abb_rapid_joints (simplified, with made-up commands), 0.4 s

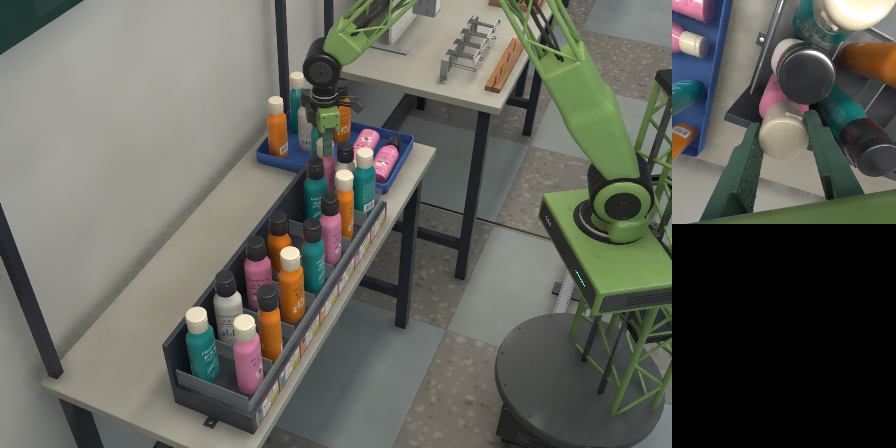R joints 20 29 111 0 40 157, 724 -242 228, 0 -1 -100, -6 100 -1, 40. Torso joints 610. Base. Camera 960 1293 1374, -13 -73 -67, -99 17 0
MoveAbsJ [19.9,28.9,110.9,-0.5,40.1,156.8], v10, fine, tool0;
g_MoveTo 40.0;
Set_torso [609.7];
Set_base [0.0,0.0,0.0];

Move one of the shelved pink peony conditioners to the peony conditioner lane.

MoveAbsJ [19.9,28.8,110.9,-0.5,40.1,156.8], v10, fine, tool0;
g_MoveTo 58.1;
Set_base [0.1,0.2,0.0];
